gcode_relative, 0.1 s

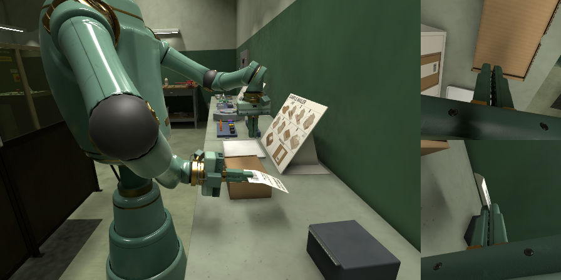R 395 -212 133, 99 7 -13, 13 1 99, 0. L 446 38 175, 0 0 -100, -100 -6 0, 4. Base. Camera 314 -765 419, -3 95 -31, 100 2 -3

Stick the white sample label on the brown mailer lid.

T1 G91 G1 X-5.9 Y25.1 Z-1.3 A0.0 B0.0 C-0.2 S0.1
T2 G91 G1 X0.0 Y0.0 Z0.0 A0.0 B0.0 C0.0 S6.9
